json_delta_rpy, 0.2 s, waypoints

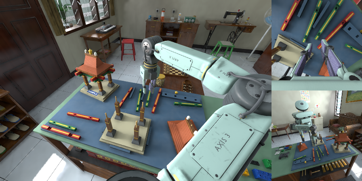R 717 -101 148, 0 0 -100, 27 -96 0, 28. Base. Camera 240 -5 567, 75 -4 -66, -6 -100 0

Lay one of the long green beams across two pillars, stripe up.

{"arm": {"position": {"x": 23.3, "y": -7.7, "z": -23.3}, "rotation": {"roll": 0.0, "pitch": -0.5, "yaw": -9.5}}, "base": {"forward": 0.0, "left": 0.1, "turn_left": 0.0}}
